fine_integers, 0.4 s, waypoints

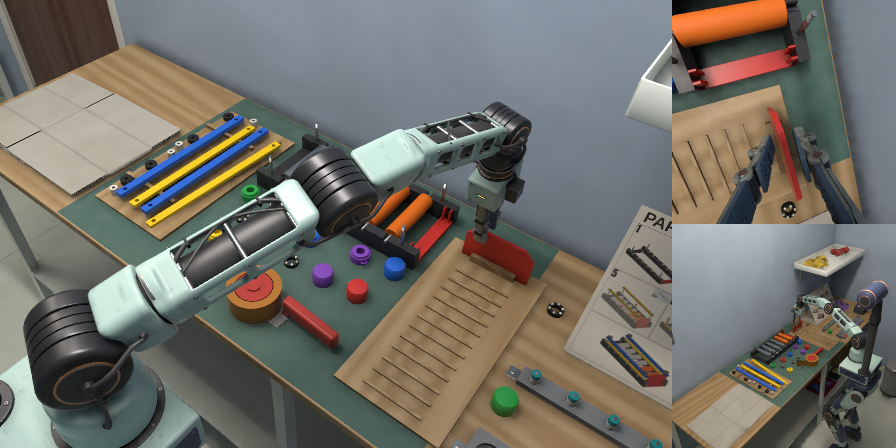R 751 -219 107, 22 0 -98, 98 0 22, 29. Base. Camera -99 -469 924, 57 42 -70, 61 -79 2
75086,-21920,10722,21037,21054,2324,2945,0,0,0

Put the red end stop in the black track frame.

75085,-21921,10702,21033,21053,2319,46,-4,0,0
